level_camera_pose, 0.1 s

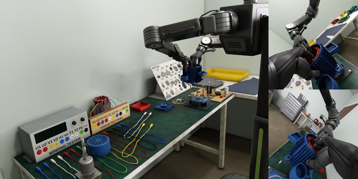R 403 332 1496, -19 97 -17, -71 -25 -66, 28, tips 13 20 104, 20 61 105, 5 61 106, -9 35 47, -18 35 43. L 333 332 1432, 18 97 16, -71 24 -66, 28, tips 12 -20 104, 20 -60 106, 5 -61 106, -8 -34 48, -18 -34 44. Base. Camera 627, -2 29 96, 100 8 0
R601583624481597483429475434028t500500500i500500500m500500500r500500500l500500500 L583583608518597516429524434028t500500500i500500500m500500500r500500500l500500500 B500500500

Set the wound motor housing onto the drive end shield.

R611580633481597482432474431013t503532486i498480494m499481492 L594580616518597518432526431013t505467486i498521493m499518492r500500501
